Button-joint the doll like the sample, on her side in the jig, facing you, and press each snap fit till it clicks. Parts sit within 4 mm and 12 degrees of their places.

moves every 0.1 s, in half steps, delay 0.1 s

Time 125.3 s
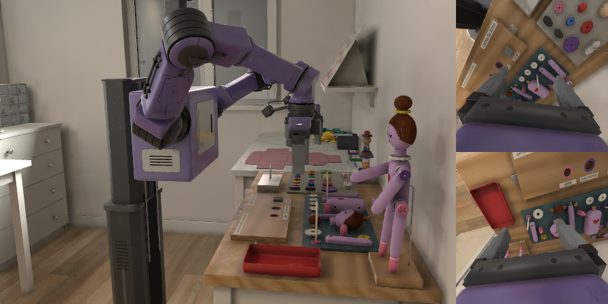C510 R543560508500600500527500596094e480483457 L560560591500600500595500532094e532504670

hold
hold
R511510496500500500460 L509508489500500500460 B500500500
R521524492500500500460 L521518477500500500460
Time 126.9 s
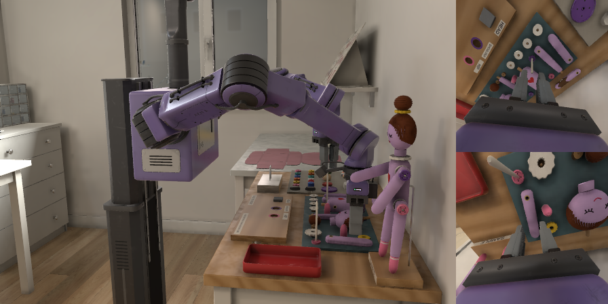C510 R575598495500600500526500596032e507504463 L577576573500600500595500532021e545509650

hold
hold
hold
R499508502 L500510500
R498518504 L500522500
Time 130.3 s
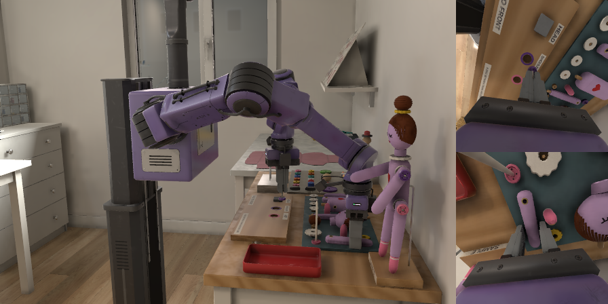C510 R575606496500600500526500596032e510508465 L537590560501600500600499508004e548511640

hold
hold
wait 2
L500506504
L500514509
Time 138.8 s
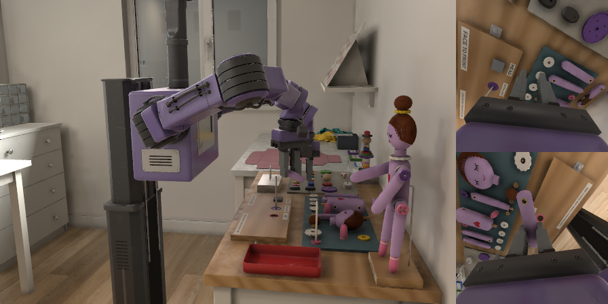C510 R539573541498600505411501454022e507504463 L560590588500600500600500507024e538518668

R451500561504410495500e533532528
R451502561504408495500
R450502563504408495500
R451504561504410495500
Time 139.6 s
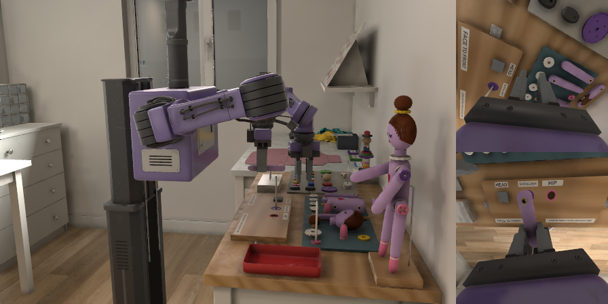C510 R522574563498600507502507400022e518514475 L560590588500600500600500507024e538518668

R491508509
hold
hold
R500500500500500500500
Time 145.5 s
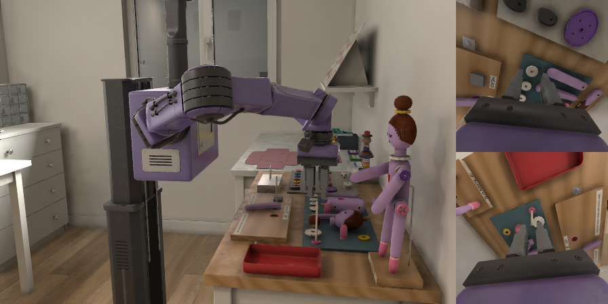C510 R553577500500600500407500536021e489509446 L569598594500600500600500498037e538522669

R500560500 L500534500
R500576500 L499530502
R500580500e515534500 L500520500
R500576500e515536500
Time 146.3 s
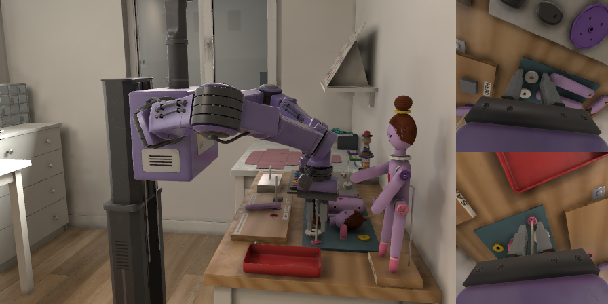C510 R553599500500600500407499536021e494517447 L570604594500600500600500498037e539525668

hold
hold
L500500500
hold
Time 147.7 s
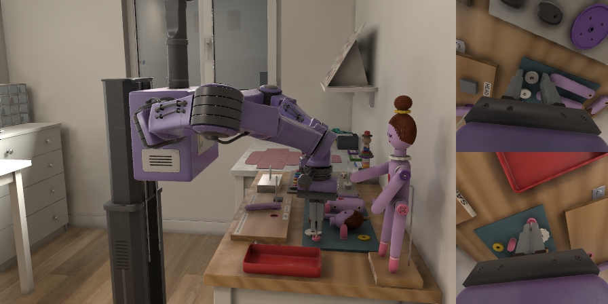C510 R552597501500600500407500536004e493516446 L570604594500600500600500498037e539525668

R458476604500490500500e537474534
R450490627499486502500e556478551
R449494635500486500500e564480563
R445494638500486500500e567476576
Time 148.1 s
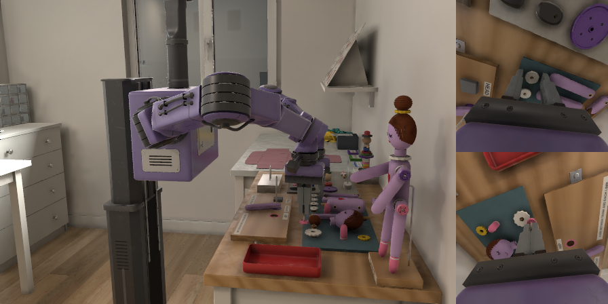C510 R546591517500600500405500531004e499511452 L570604594500600500600500498037e539525668

R446492636502488501500e564478581
R448494626502488501500e558480585
R457496610502490501500e550490579
R469502578
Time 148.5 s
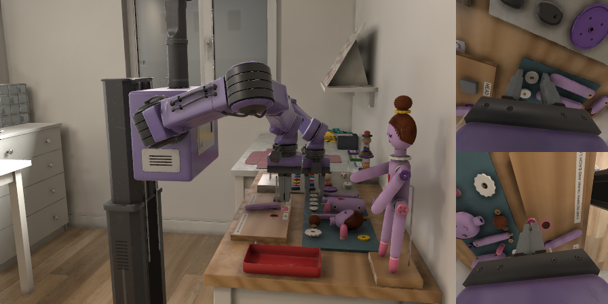C510 R536590541500600499403500523004e511507467 L570604594500600500600500498037e539525668

R482504549502496501500
R491506520
R497502507
hold
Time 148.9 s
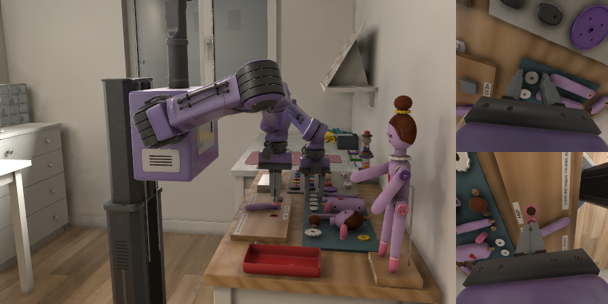C510 R532591552500600500402500520004e516506475 L570604594500600500600500498037e539525668

hold
R500506496
R498512490501500498500
R497522483
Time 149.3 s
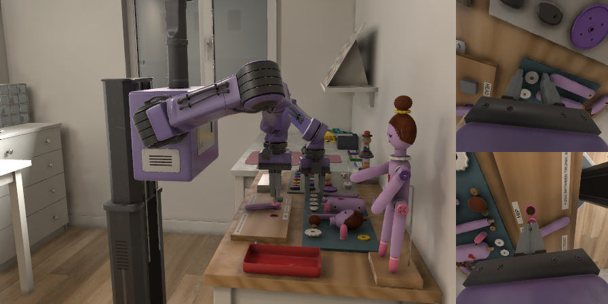C510 R532591552500600500402500520004e516507475 L570604594500600500600500498037e539525668

R495526478
R496526479
R496520485502500501500
R498516490
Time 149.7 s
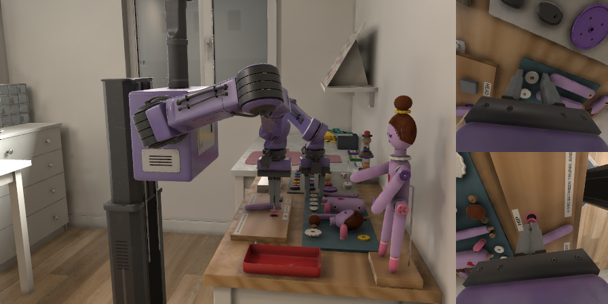C510 R531596549500600501402500520004e515509472 L570604594500600500600500498037e539525668

R500514496
R500510500
R499508502
hold
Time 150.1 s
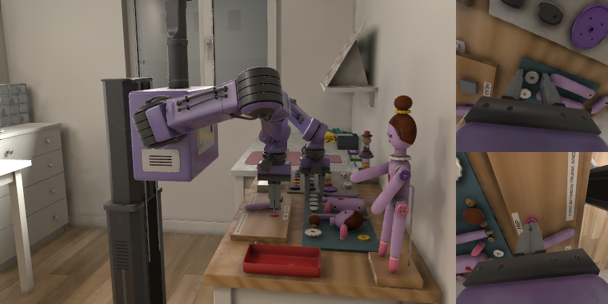C510 R531598548500600501402500520004e515510471 L570604594500600500600500498037e539525668

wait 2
R500510500
R500514500
R500520500e504516500
R500524500e505520498
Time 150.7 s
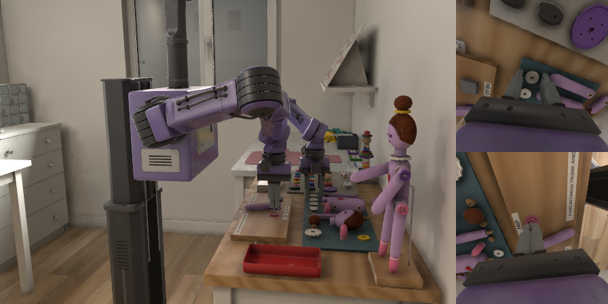C510 R531598548501600501402500520004e515510472 L569604594500600500600500498037e539525668

R500530500e507524499
R500534500
R500538500
hold
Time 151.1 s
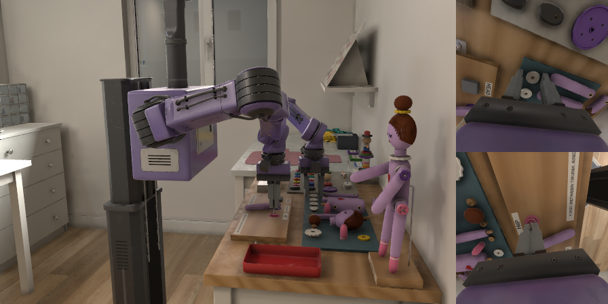C510 R531598548502600500402502520004e516510472 L569604594501600500600499498037e539525668

R504502500499500502500
hold
hold
R503502499501500498500
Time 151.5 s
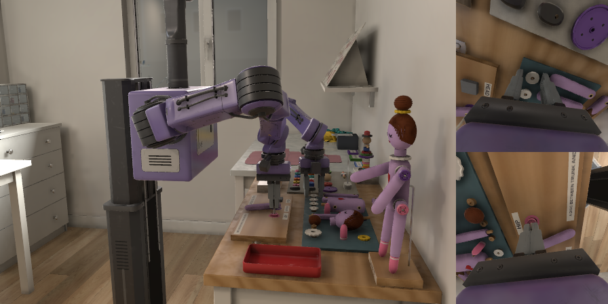C510 R531598548501600500402501520004e516510472 L569605594500600500600500498037e539525668

hold
hold
R503504499
hold
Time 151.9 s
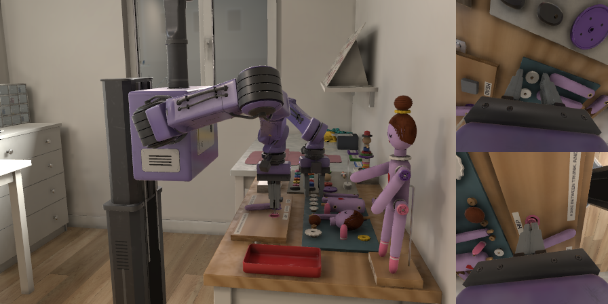C510 R531598548502600500402502519004e516510472 L569604594500600500600500498037e539525668

R503506499
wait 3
R501506498
hold
R502506501
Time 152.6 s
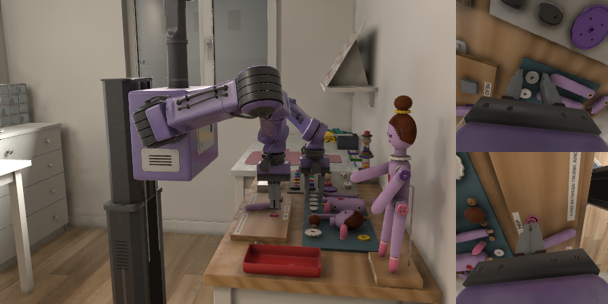C510 R531598548502600500402502519004e516510472 L569604594500600500600500498037e539525668

R504504502
R504506500
hold
R505506498
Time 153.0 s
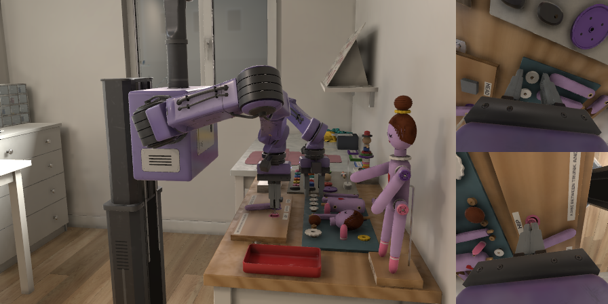C510 R531598548502600500402502519004e516509473 L569604594500600500600500498037e539525668

R503504497
R504506495
hold
R502506496
R500506496
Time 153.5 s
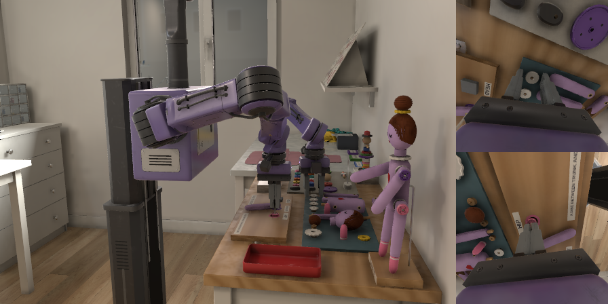C510 R532598548502600501402502519004e515510472 L569604594500600500600500498037e539525668

hold
R498506495
R497506497
R498506499
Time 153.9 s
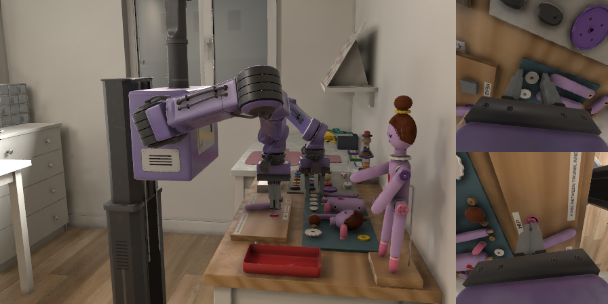C510 R531598548502600501402502519004e515509472 L569604594500600500600500498037e539525668

R497506501
hold
R499506502
R498506504
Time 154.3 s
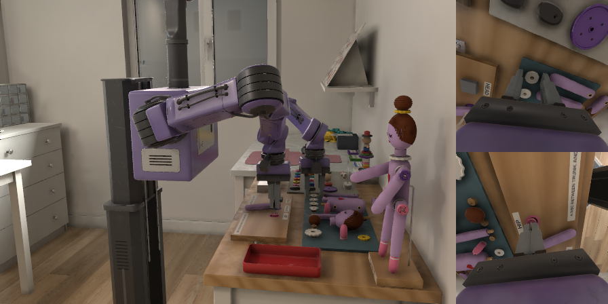C510 R531598548503600500402503520004e516509472 L570604594500600500600500498037e539525668

R500506504
R502506505
hold
R505504504
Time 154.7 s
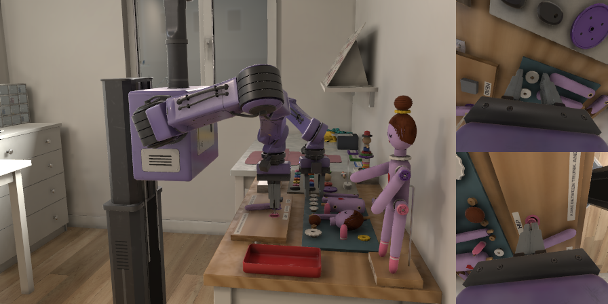C510 R531598548502600499402503520004e516509473 L569604594500600500600500498037e539525668

hold
R505506502
R508506501
R509504500 L502502501
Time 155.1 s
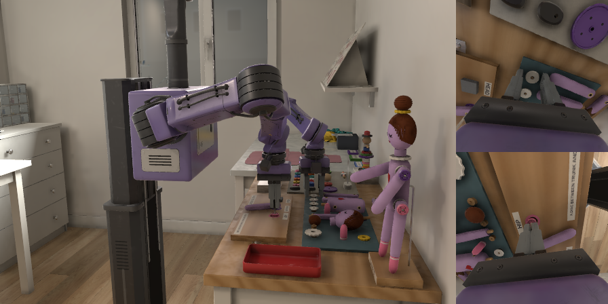C510 R531598548502600499402502520004e516509473 L569604594500600500600500498037e539525668

R507504499
R507506499
R508506497
R507506494
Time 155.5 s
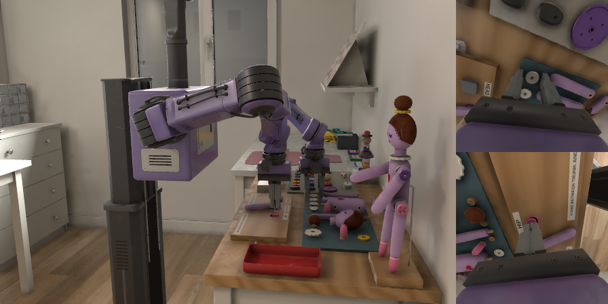C510 R532598548501600500402501520004e516509473 L569604594500600500600500498037e539525668

R505504494
R503506493
R504506491
R501506492
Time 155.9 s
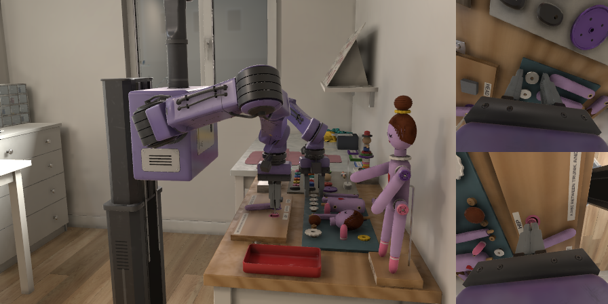C510 R532598548502600501402501519004e515509472 L569604594500600500600500498037e539525668

R501506492
R499506493
R498506495
R496506494
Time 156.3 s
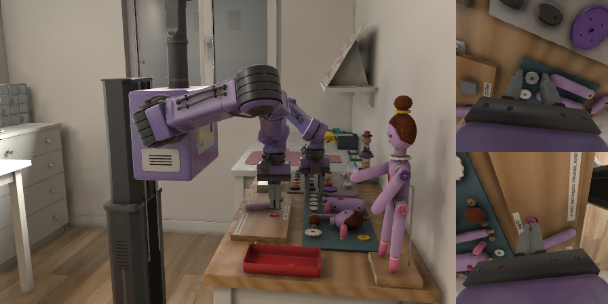C510 R531598548502600501402502519004e515509471 L570604594500600500600500498037e539525668

R495506496
R493508497
R494508499
R494506499
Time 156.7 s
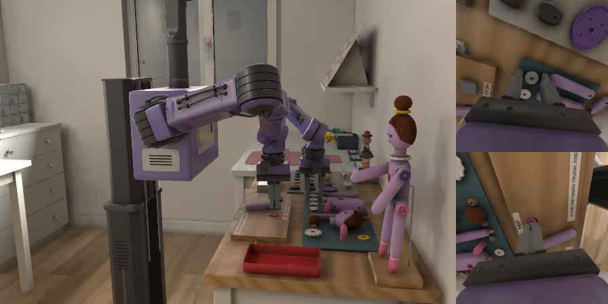C510 R531598548503600501402503519004e515509472 L570604594500600500600500498037e539525668

R493506501
R492506503
R493506506
R497506507
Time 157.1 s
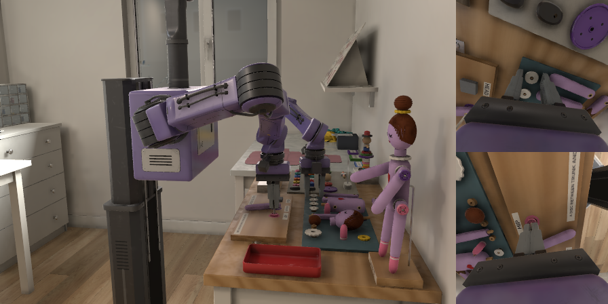C510 R531598548503600500402503520004e515508473 L570604594500600500600500498037e539525668

R500504504
R498504499
R498506499
hold
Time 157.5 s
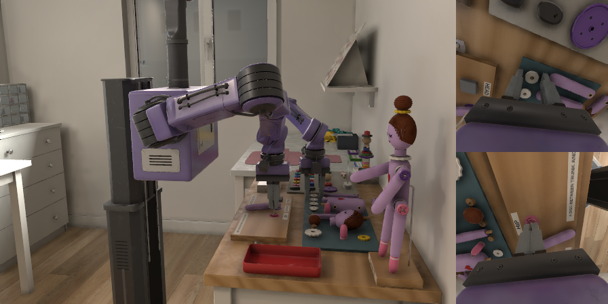C510 R531598548503600500402503520004e516508473 L570604594500600500600500498037e539525668

R497508501
R497508501
R498510499
R498508499499500502500
hold
R498506499497500501500
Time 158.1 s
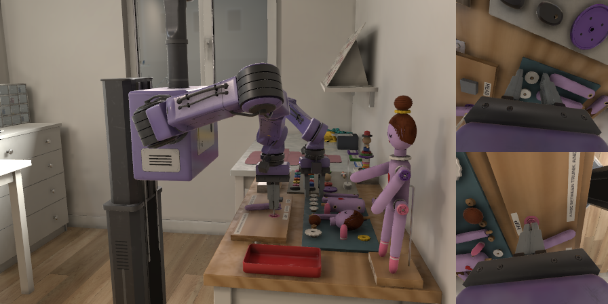C510 R531599548503600500402503520004e516508473 L569604594500600500600500498037e539525668

hold
R501506498
hold
hold
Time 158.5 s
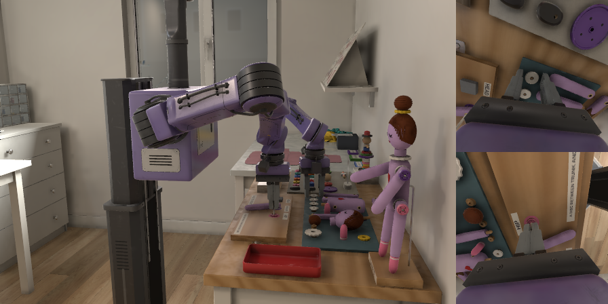C510 R531599548503600499402503520004e516508474 L570604594500600500600500498037e539525668

R499506497
hold
hold
R498504499
R500506500
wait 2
R503504499
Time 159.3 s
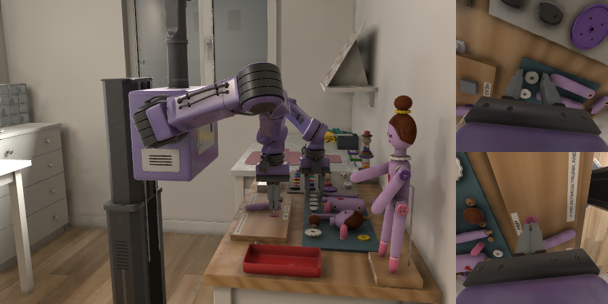C510 R531599548503600499402503520004e516508474 L569604594500600500600500498037e539525668

R502504496
hold
R502506496
R500506496
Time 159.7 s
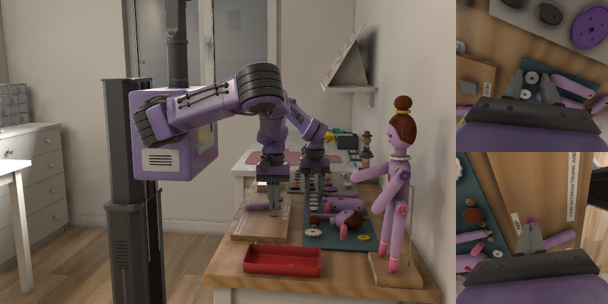C510 R531599548502600499402502520004e516508474 L569604594500600500600500498037e539525668

R498506495
R498506495498500499500
hold
R495506496
R495506498
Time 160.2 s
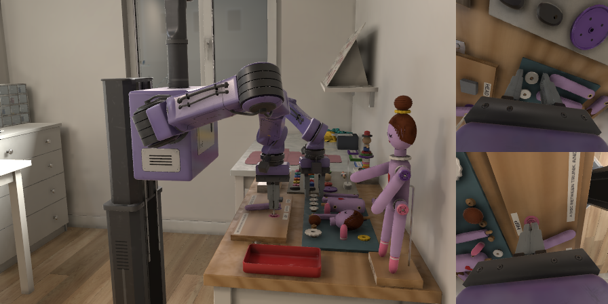C510 R531599548503600499402503520004e516508473 L570604594500600500600500498037e539525668

hold
R496506500
hold
hold
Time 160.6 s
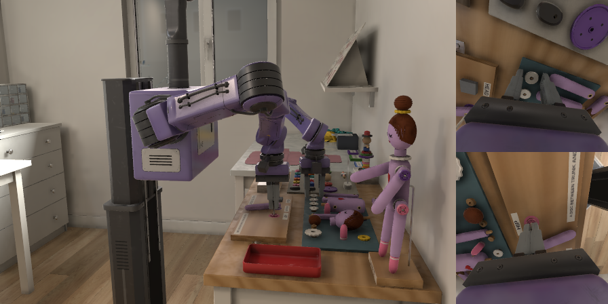C510 R531599548504600499402504520004e516508474 L570604594500600500600500498037e539525668

R497506503
R498506504
hold
R501504503
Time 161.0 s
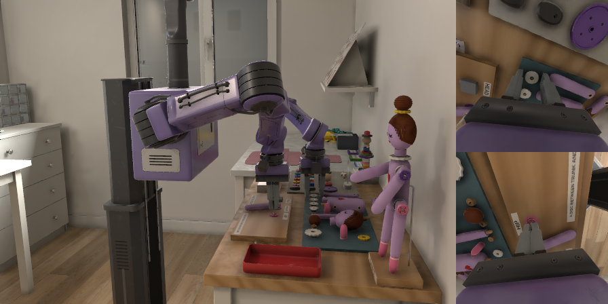C510 R531599548503600498402504519004e516507475 L570604594500600500600500498037e539525668

R503504503
hold
R504506502
R504504500
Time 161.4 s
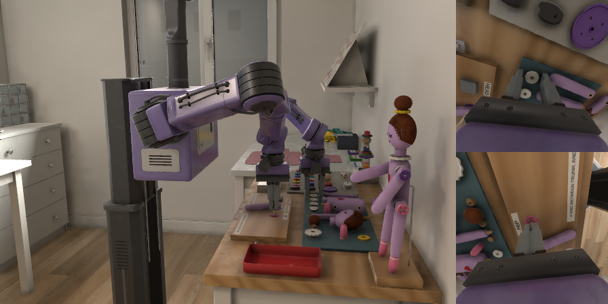C510 R531599548502600497402503520004e516507475 L569604594500600500600500498037e539525668

R507504499
hold
R506506496
hold
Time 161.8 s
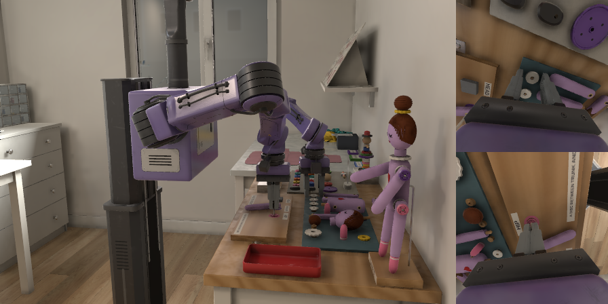C510 R531599548502600498402502520004e516508475 L569604594500600500600500498037e539525668

R505504494
R506504492
R504506491
R501506492
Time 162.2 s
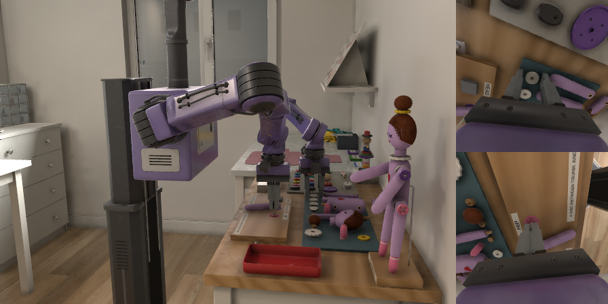C510 R531599548502600499402502519004e516508474 L569604594500600500600500498037e539525668

R500506489
hold
R498506490
hold
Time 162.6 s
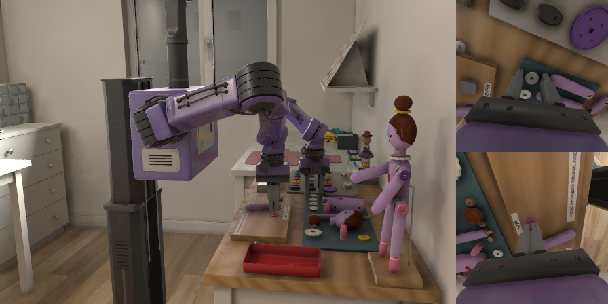C510 R531599548502600500402502519004e515508473 L570604594500600500600500498037e539525668

R496506494
R497506497
R496506498
R497506501497498501500
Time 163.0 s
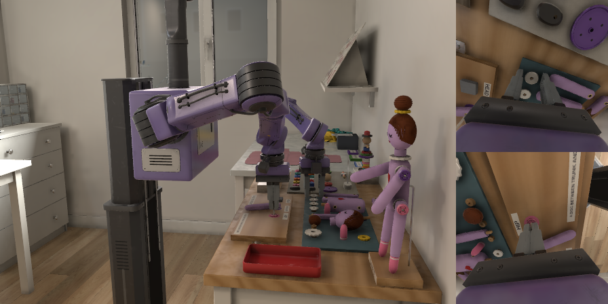C510 R531599548503600500402503520004e516508473 L570604594500600500600500498037e539525668

R499506502
R499506502
R501506503
hold
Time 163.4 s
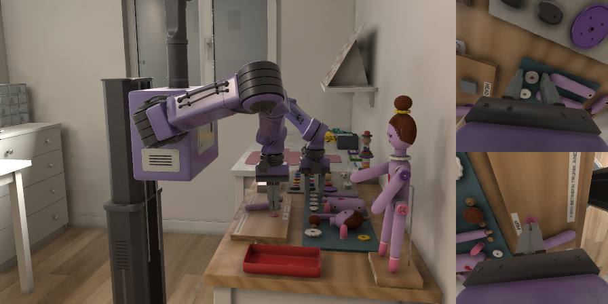C510 R531599548503600498402503519004e516507475 L570604594500600500600500498037e539525668

R498506504
hold
R498506505
hold
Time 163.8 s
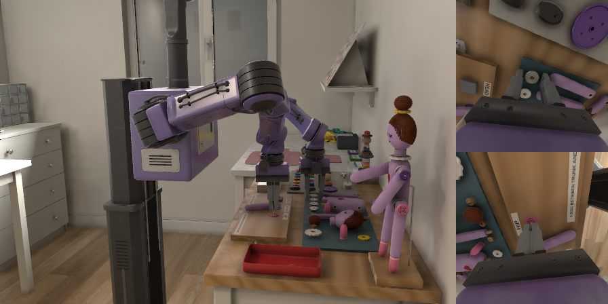C510 R531599548503600498402503519004e516507475 L570604594500600500600500498037e539525668

R498504510
hold
R497506512
R500504511
